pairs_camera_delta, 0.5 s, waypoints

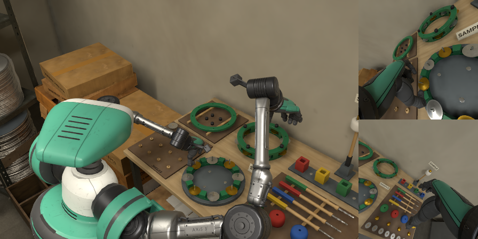R 283 24 1089, 6 80 60, 73 -45 52, 96, tips 15 -12 123, 21 106 124, 4 106 125, -13 107 122, -28 104 102. L 69 162 1509, 4 77 63, -46 58 -68, 32, tips 15 -15 108, 16 -80 109, 6 -43 74, -10 -40 66, -21 -39 59. Base. Camera 1107, -6 -80 -60

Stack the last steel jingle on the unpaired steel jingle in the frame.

R: position x=+0 y=+0 z=+0 | L: position x=-64 y=-106 z=+149 rotation rx=-0.9 ry=+0.5 rz=-0.3 grip=+1 thumb thumb_x=+0 thumb_y=+1 thumb_z=+0 index index_x=+0 index_y=+0 index_z=+0 middle middle_x=+0 middle_y=+0 middle_z=+0 ring ring_x=+0 ring_y=+0 ring_z=+0 little little_x=+0 little_y=+0 little_z=+0 | base forward=+0 left=+0 turn_left=+0.0
